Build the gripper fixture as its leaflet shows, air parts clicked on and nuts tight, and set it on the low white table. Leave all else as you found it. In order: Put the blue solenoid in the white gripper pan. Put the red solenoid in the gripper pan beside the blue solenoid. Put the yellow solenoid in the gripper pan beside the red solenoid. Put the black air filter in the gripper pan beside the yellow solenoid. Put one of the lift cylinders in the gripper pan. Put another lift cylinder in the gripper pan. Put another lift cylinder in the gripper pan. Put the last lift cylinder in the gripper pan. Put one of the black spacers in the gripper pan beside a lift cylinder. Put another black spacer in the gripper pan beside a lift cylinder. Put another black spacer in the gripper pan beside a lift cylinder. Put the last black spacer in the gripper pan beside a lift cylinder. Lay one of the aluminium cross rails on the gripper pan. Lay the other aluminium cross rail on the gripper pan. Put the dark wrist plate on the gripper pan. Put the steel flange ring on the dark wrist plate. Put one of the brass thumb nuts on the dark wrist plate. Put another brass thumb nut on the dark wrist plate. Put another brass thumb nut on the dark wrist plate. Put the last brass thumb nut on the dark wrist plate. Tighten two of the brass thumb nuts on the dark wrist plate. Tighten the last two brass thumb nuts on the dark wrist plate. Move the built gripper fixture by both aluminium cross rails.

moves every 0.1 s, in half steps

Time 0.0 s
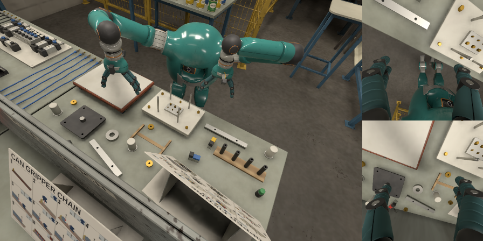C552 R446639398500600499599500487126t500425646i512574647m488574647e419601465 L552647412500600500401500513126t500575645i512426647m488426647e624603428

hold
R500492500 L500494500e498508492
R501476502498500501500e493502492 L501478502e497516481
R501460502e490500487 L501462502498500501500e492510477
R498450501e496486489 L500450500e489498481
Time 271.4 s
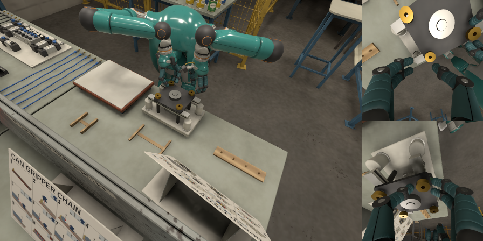C552 R500651427522596480573498569036t500473645i512527646m488525646e413595451 L526640409501600500450500587037t500528645i512474647m488473647e598598422

R500492500500498500500 L488518520501428502500
R500478500501496502500m500501500 L492518514498438501500
R496464493502484503500 L496518509500450500500
R493452483507464508500 L497518504500464500500
R482456464510444513500 L498518501500478500500
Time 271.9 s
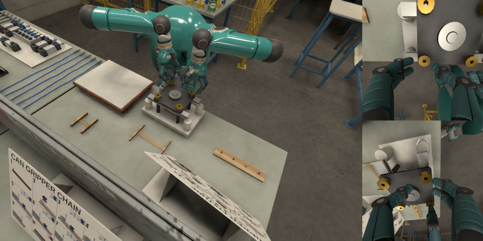C552 R498643424520597487558499582038t500472645i512527647m488527646e414594451 L524644412500600500416500554037t500528645i512474647m488473647e597598422

R470468441510430517500 L500514500e504498503
R461484430509426520500 L502508499
R462496432504428520500
R466508439502434520500
R472516449498444517500
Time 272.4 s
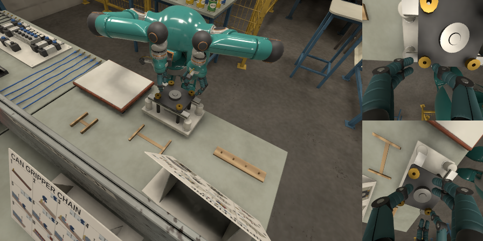C552 R488641407506600502497499600038t500472645i512527647m488527646e422598446 L524646412500600500415500553037t500528645i512474647m488473647e598598422

R478520464498456513500
R486524478498470508500
R494524490497482506500
R501516497
R502508499
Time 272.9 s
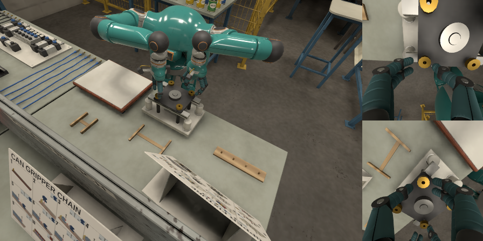C552 R486647403500600500477500597038t500472645i512527647m488527646e424600444 L524646412500600500415500553037t500528645i512474647m488473647e598598422

hold
hold
hold
R498512501499500498500t500502500i500499500m500499500 L493512504t500499500i500501500m500502500
R498524501t500506499i500495499m500496499 L490522506t500495499i500504499m500505499
R497526499t500502500i500498500m500499500 L490526503t500499500i500501500m500502500
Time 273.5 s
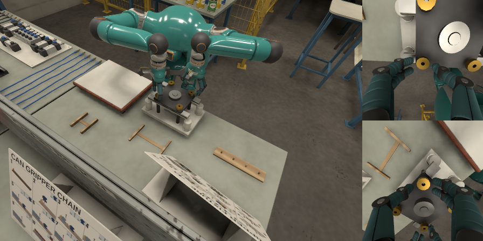C552 R485649403500600500477501597036t500474645i512526647m488526646e423602444 L523648413500600500415500553035t500527645i512475646m488474647e597599421

R499520498t500506498i500495499m500495499 L500520500t500494499i500505499m500505499
Rt500499501i500500501m500500501 L519512505t500499500i500501500m500501500
R499504503 L537502509t500501500i500500501m500499500
R483500511t500497501 L543498504t500502501i500498501
R470500521 L540500494
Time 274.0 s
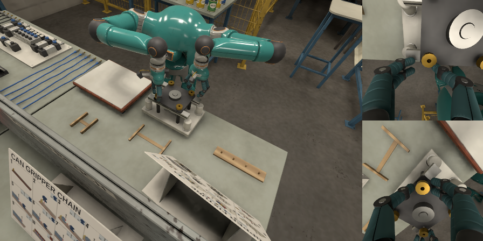C552 R484652404500600499477501597033t500475646i512525647m488525647e421603444 L529651414500600500415500553035t500529646i512476647m488476646e603600424

R469502526 L531502483t500497500
R475502530 L523500471t500495500
R489500534t500505499 L512500464t500494499
R504500537t500506499 L497500458
R519502531t500506499 L480500463
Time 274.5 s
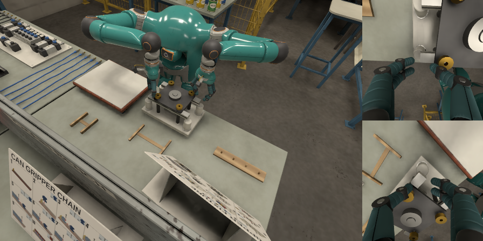C552 R478652412500600499478501598035t500473646i512525647m488525647e413603448 L534651407500600500415500553030t500522645i512476647m488475646e606601426

R532500525t500505499e516490496 L470500475
R539500513 L466500489t500503501
R539500497t500499501 L464502502t500505501
R531502483t500498501 L468502516
R521500472t500495501 L473502529t500508502
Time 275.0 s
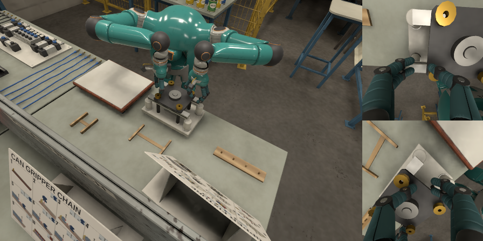C552 R488652414500600500477500597028t500480644i512525647m488525647e420602445 L526651405500600500415500552027t500519644i512476647m488475646e598601421

R508500466t500494501 L486502537t500510502
R494500464t500492502 L504502544t500510503e509490509
R481498469t500492502 L519500538t500505501
R468500475t500493501 L527500524t500501500
R461502487 L530498509t500498499
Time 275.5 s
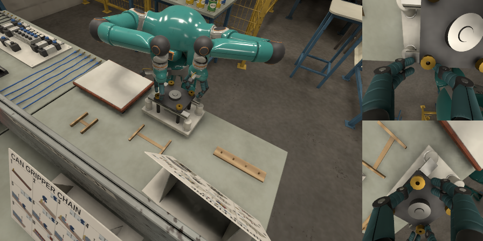C552 R486652406501600500477501597037t500471646i512525647m488525647e422603444 L527651413500600500415500552039t500531647i512476647m488475646e601600423

R460502502t500500499 L533500498t500495499
R470498516t500502500 L531500485t500493499
R480500525t500504500 L524500473t500493499
R491502533 L509500463t500492499
R503502535t500507499 L496500459498498501500t500493499
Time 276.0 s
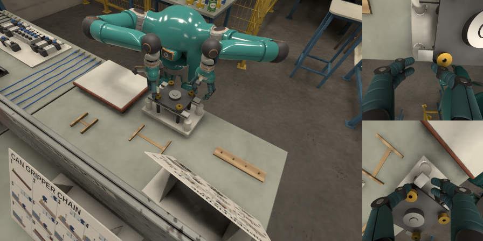C552 R479652410500600499478501597039t500468647i512525647m488525647e414603448 L534651409500600500415500553032t500524645i512476647m488475646e606601426

R518502533t500508498 L481502465t500498499
R533500527t500508498 L473502476t500501500
R542500513 L467500491t500502500
R541500496 L465500503t500504501
R531500483t500498501 L468502516t500506502e478492489
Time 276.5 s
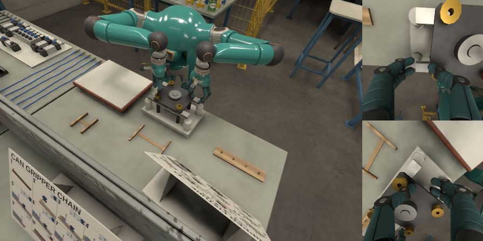C552 R486652415500600500477500597028t500480644i512525647m488525647e418602446 L527651404500600500415500552026t500519644i512476647m488475646e600602422

R522500474t500496501 L474502528t500508502
R508500468t500494502 L487500539t500510502
R497500465t500493502 L501500543t500510502
R494500476t500492502 L508500527t500505501
Rt500493502
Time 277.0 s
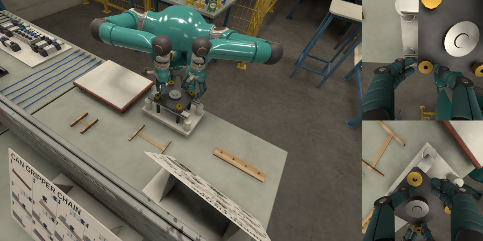C552 R489652408500600500477500597033t500475646i512525647m488525647e423603444 L525651412500600499415500552037t500530646i512476647m488475646e598600422

Rt500496501 Lt500499500
Rt500498500 Lt500497500
L498500501t500496499
Rt500501499 Lt500496499
R497500499t500502499 L503500501t500496499
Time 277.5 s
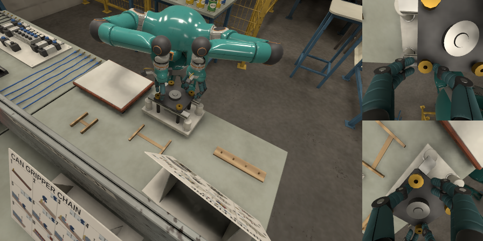C552 R488652407500600500477501597038t500470646i512525647m488525647e423603444 L524651412500600500415500552035t500528646i512476647m488475646e598600421

R488500491t500503499 L514500508
R478500485t500504499 L525500516t500496499
R470500491501500502500 L533500509
R465500503t500504500 L537502498t500495499
R468500516t500505499 L534502483t500494499
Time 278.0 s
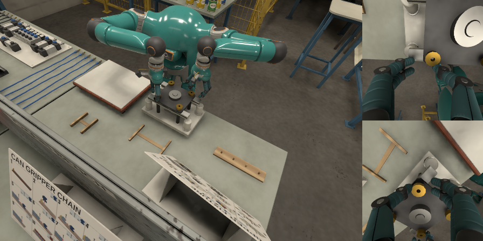C552 R482652406500600500477500597037t500471646i512525647m488525647e419603445 L531652414500600500415500553036t500529646i512476647m488475646e604600425

R476500527t500506499 L524500473t500493499
R490500535t500507499 L510500465
R504502537t500507499e487488510 L497500461t500496499
R520502532t500507499e499492503 L483500466t500500499
R532500525t500504499e513496495 L473500476500500500500t500502500e471496482
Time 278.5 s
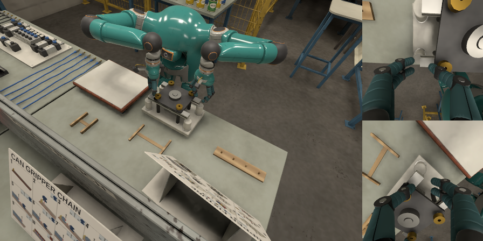C552 R480653413500600499478500598030t500478645i512525647m488525647e414602448 L532652405500600500415500553028t500521644i512476647m488475646e604602425

R539500513 L469502490t500504501
R540498498t500498500 L467500502t500506502
R531502485t500496501 L470502516t500507502
R522500474t500494502 L475502530t500508502
R508500468t500493502 L489502538t500509502
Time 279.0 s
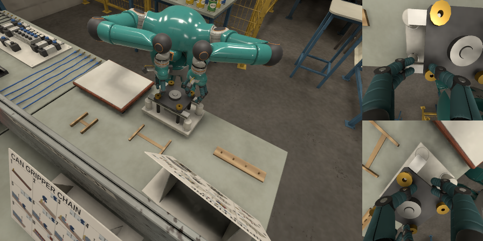C552 R489653412500600500477500597028t500480644i512525647m488525647e422602445 L524652406499600499415500552029t500522645i512476647m488475646e598601421

R496498463t500492502 L505502543t500508502
R483500469t500492501 L519500535
R468500475t500493501 L527500524
R461500487 L531502510t500498500
R463500502 L533500498t500496499
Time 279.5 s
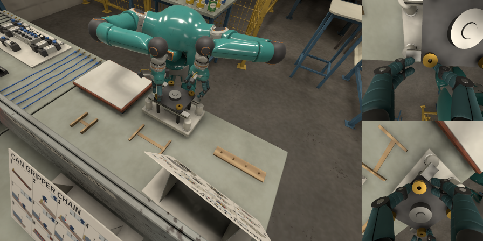C552 R484653405500600500477500597038t500470646i512525647m488525647e421603445 L529652414500600500415500553038t500531647i512476647m488475646e603600424

R470500516t500503500 L531500485t500495499
R479500528t500505499 L524500473t500494499
R491500533t500506499 L512500464t500493498
R503502535t500507499 L496500459t500494498
R519502531t500508499 L480500463t500497499
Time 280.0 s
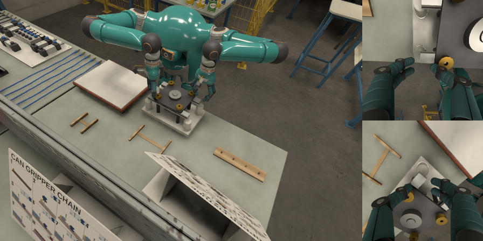C552 R478653412499600499478501598036t500471646i512525647m488525647e413603448 L534652407500600500415500553030t500523644i512476647m488475646e606602426

R532500525t500506499 L470500475t500501500e469494481
R541500512t500502499 L467502491t500503501
R540500498 L465502503t500504501
R531502483t500498500 L468502516t500506502
R522500474t500496501 L473500529t500508503
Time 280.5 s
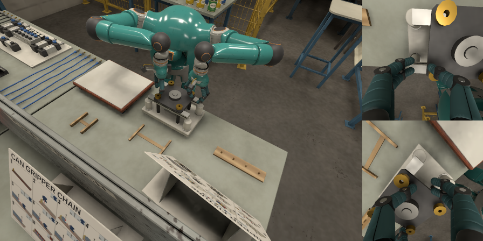C552 R488653413500600500477500597028t500480644i512525647m488525647e420602445 L526652405500600500415500552026t500519643i512476647m488475646e599601421

R508500468t500495502 L487500539t500510503
R496500463t500493502 L504502544t500510503
R483500469t500492502 L520502537t500505501
R467500473t500493501 L527502524t500501500
R460502486 L531500510t500499499
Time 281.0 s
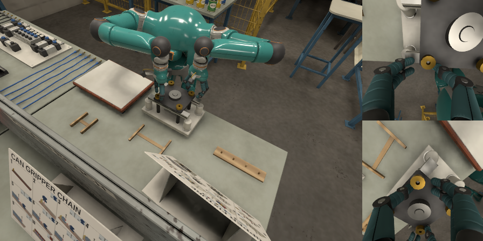C552 R486653406500600500477500597036t500472646i512525647m488525647e422603444 L527652413500600500415500553038t500531647i512476647m488475646e601600423

R460502502 L531500499t500497499
R469500517 L530500484t500495499
R479500528t500502500 L524500473t500494499
R492500532t500504500 L510500465t500493499
R502502533t500506499 L498500460t500493499
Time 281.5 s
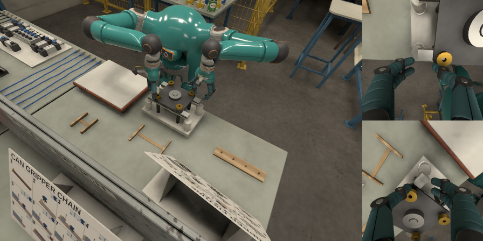C552 R479653410499600499478501597040t500468647i512525647m488525647e414603447 L534652410500600500416500553033t500526645i512476647m488475646e607601427

R506502524t500508499 L492500473t500497499
Rt500508499
Rt500505499 Lt500502500
L500500500t500503501
Lt500504501
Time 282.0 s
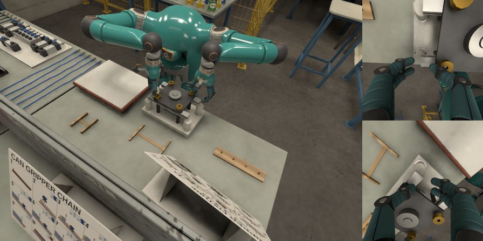C552 R479653413500600500478500597030t500477645i512525647m488525647e413603448 L533652406500600500415500553030t500522645i512476647m488475646e606602425

hold
R505500502t500499500 L497500499t500504501
R517500509t500498500 L486500492t500505501
R529500516501498497500 L472500483
R536500507t500496501 L465500490t500507502
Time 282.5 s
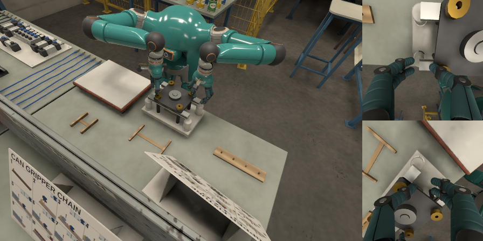C552 R483653415500600500477500597029t500478644i512525647m488525647e415603447 L530652404500600500415500553029t500522644i512476647m488475646e603602424

R538500495t500495501 L463500502e471492484
R533500482t500494502 L466502517t500508502
R524500473t500493502 L475502530t500509502
R510500465t500493502 L488502536t500508502
R498502463t500493502 L504502537t500505501
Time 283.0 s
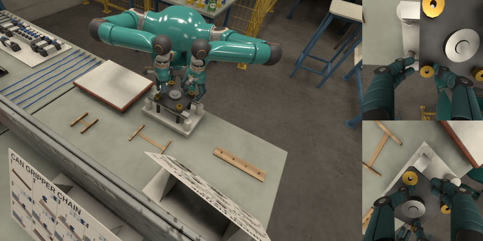C552 R489653409501600500476500597033t500475646i512525647m488525647e422603444 L524652410500600500415500553038t500531647i512476647m488475646e598601421

R484502468t500494501 L517500531t500501500
R472502474 L526500522t500496499
R466500489t500499500 L531500510t500494499
R467500502t500503500 L533500498t500495499
R470500516t500504499 L530500484t500494499
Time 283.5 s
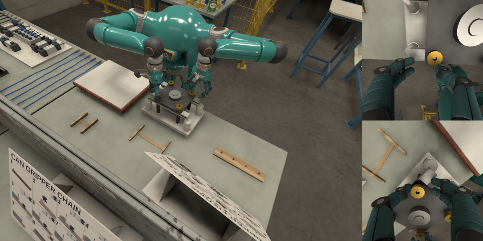C552 R481653406501600500477500597039t500469647i512525647m488525647e419604445 L531652413500600500415500553037t500530646i512476647m488475646e604601425

R478500526t500505499e469494515 L524500473
R491502533t500507498e479492512 L512500464t500493498
R505502538t500509498e489490509 L497500458t500494498
R520502539t500509498e501492502 L480502463
R533500539e510494497 L472502474t500501500
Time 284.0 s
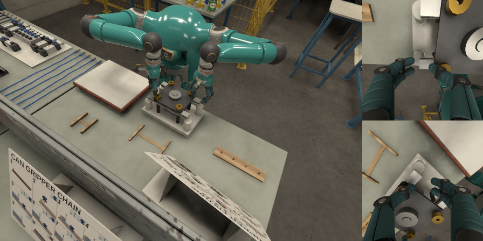C552 R481653415501600500477500597030t500478645i512525647m488525647e413602448 L531652405500600500415500553028t500520644i512476647m488475646e604601425

R543500520t500503500e525500488 L464502485t500502501
R547498499t500499501 L455498493t500504502
R540502478t500497501 L457500513t500505502
R530500463t500496501 L469500531t500503501
R514498456 L488500543e497488502
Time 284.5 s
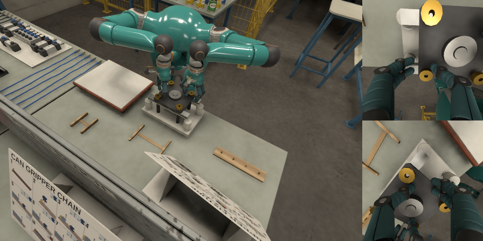C552 R491653411501600501477500597032t500476645i512525647m488525647e423602444 L522652408500600500415500553032t500525646i512476647m488475646e596602419

R498498455 L504500544
R479500462 L506498527
R468502472 L502500508
R475500484
hold
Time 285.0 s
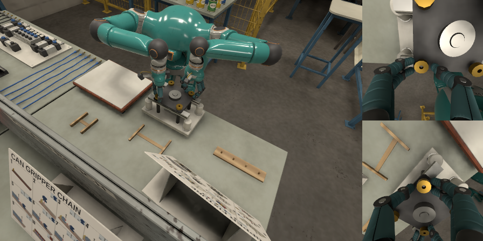C552 R486653403501600500477500597033t500475646i512525647m488525647e423603444 L522652412500600500415500553033t500525646i512476647m488475646e597600421

R500500500
hold
R499500498500492500500 L500500500500492500500
R499498498500452500500 L500498500500458500500
R500496500498412501500 L500496500500422500500
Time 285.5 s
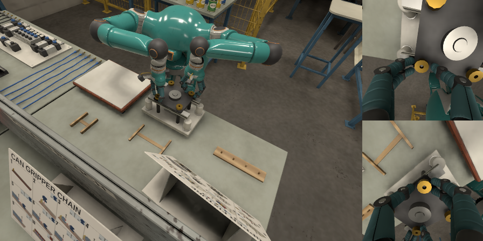C552 R486653403501600500453500588033t500475646i512525647m488525647e423603444 L523652413500600500406500533033t500525646i512476647m488475646e597600421

R500494500501392502500 L500496500500404500500e501484506
R500494500501390502500 L499496498500402500500
R501496502502388499500 L499494498500402500500
R501496502502388499500 L500496500500400500500
R500500500503388501500 L502500499500400500500e499484507
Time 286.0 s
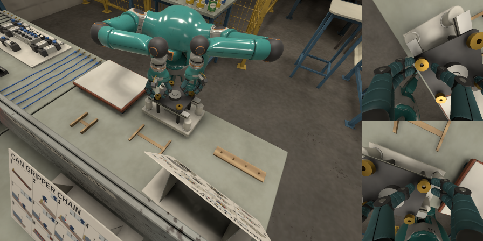C552 R486651403501600500400501504033t500475646i512525647m488525647e423606443 L523651412500600500417500444033t500525646i512476647m488475646e597597422

R500504500501388502500 L502502499500402500500
R501504502500388500500 L502504499500402500500
R501504502502388499500 L500506500500402500500
R498506501503388501500 L500504500500400500500
R498504501503396501500e498496501 L500504500500408500500e498486505
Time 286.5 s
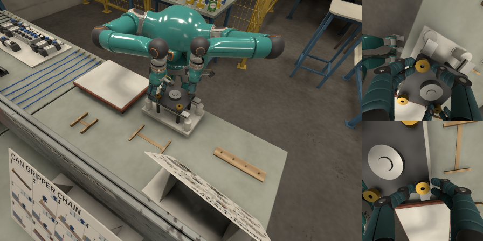C552 R486653403500600500447500415033t500475646i512525647m488525647e423610442 L523652412500600500496500400033t500525646i512476647m488475646e597594423

R498502501502436499500 L500502500500444500500
R500500500500478500500 L500500500500480500500
R500500500500496500500
hold
R500500500t500505500i500494500m500495500 Lt500495500i500505500m500503500
Rm500494500 Lm500510500
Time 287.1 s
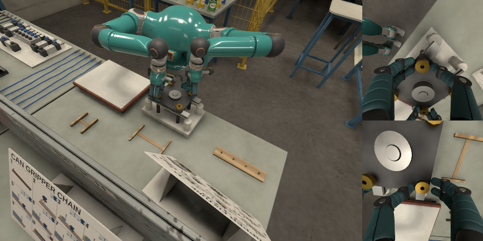C552 R486653403500600500465500406032t500476646i512524647m488524647e423609442 L523652412500600500513500401032t500525646i512476647m488476646e597593424

Rt500506500i500494500 Lt500495500i500506500
Rt500501500i500493500m500494500 Li500506500m500504500
Rm500494500 Lt500500499i500506500m500504500
Rt500511496i500492497m500492497 Lt500493498i500504499m500504499
Rt500522491i500487494m500486494 Lt500483493i500511495m500512495
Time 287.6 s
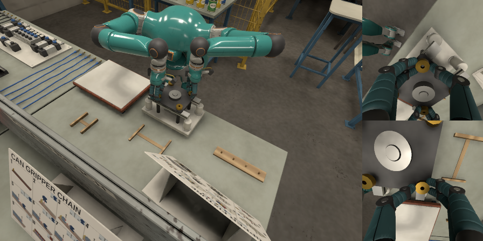C552 R486653403500600500464501407021t500479646i512515647m488518647e423609442 L523652412500600500513500401021t500521646i512482647m488484647e597593424

Rt500527488i500484492m500482492 Lt500479492i500514494m500514495
R500500500500502500500t500524489i500486493m500483493 L500500500500502500500m500513495
R500500500500512500500t500524489i500485494m500482493 L501500502500512500500m500513495
R499500498500524500500 L501500502500524500500
R499498498498548501500 L500498500500548500500i500514495
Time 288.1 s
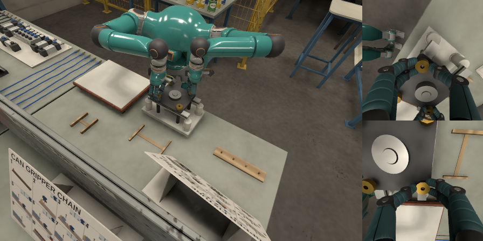C552 R486653403500600501452501412019t500481645i512514646m488518646e423609442 L523652412500600500499500400019t500520645i512482647m488485646e597593424

R500498500498570501500 L500498500500570500500t500479491i500516493m500514494
R500500500497578499500 L500500500500578500500t500478490i500517493m500515494
R502500499497580499500 L500500500500580500500
R502498499500580500500e500486504 L498498501500580500500t500479491e499502498
R502498499500576500500 L498498501500578500500
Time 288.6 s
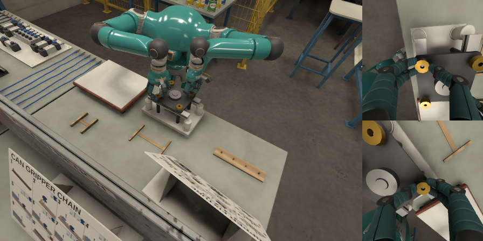C552 R486653403500600500405500467018t500481645i512515646m488519647e423606443 L523652412500600500432500427019t500519645i512482646m488485646e597596422

R502500499497564499500 L500498500498564501500t500482493i500515495m500512495
R502500499497548499500 L500498500498546501500
R502498499500526500500t500521490m500480492 L500498500500526500500m500513495
Lt500480491i500517493m500515494
Lt500478490i500519492m500516493
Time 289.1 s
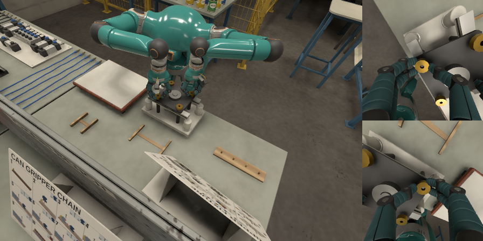C552 R486653403500600500400500497018t500482645i512515646m488519647e423605443 L523652412500600500414500450019t500519645i512482647m488484646e597597422

Lt500476489i500521492m500518493
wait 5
R502500499499546498500 L500496500500544500500t500478490i500520492m500517493
R502500499497594499500 L500496500500590500500
R502498499497612499500 L500498500501606502500e502506499
R502498499497608499500 L500498500501602502500
